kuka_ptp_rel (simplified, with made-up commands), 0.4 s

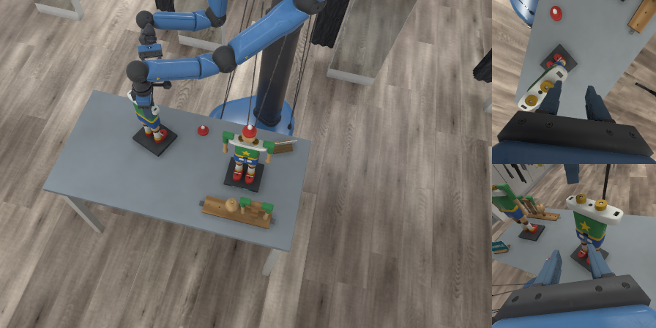R joints 25 -3 113 55 -92 113, 491 -204 303, 49 67 -56, 81 -59 0, 50. L joints -26 52 55 -1 -108 -20, 637 -52 352, -1 2 -100, 71 70 0, 46. Torso joints 772. Base. Camera 1070 760 1637, -36 -27 -89, -68 74 5

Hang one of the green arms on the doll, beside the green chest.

R: PTP_REL {A1 0.06, A2 0.02, A3 -0.04, A4 0.04, A5 -0.03, A6 -0.04}
L: PTP_REL {A1 7.57, A2 1.17, A3 -3.56, A4 0.32, A5 1.83, A6 21.35}
